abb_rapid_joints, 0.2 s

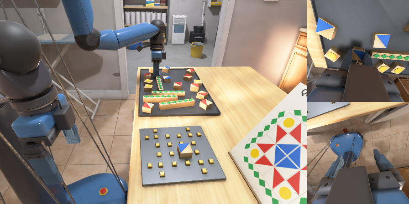R joints 10 -49 144 1 -89 -10, 171 -228 108, 10 0 -99, 0 -100 0, 94. L joints 33 0 98 0 -98 -35, 382 410 30, 0 0 -100, -4 -100 0, 34. Torso joints 802. Base. Camera 348 -501 406, 2 85 -52, 100 -2 1
T_ROB_R: MoveAbsJ [10.3,-49.2,144.0,1.1,-89.1,-10.4], vmax, fine, tool0;
T_ROB_R: g_MoveTo 94.0;
T_ROB_L: MoveAbsJ [32.6,0.4,98.0,-0.1,-98.4,-34.8], vmax, fine, tool0;
T_ROB_L: g_MoveTo 33.8;
Set_torso [802.1];
Set_base [0.0,0.0,0.0];

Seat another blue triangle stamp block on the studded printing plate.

T_ROB_R: MoveAbsJ [10.5,-49.2,144.0,1.1,-89.0,-10.5], vmax, fine, tool0;
T_ROB_L: MoveAbsJ [32.5,0.4,100.5,-0.1,-100.9,-34.6], vmax, fine, tool0;
T_ROB_L: g_MoveTo 21.8;
Set_base [-0.1,-0.1,0.0];
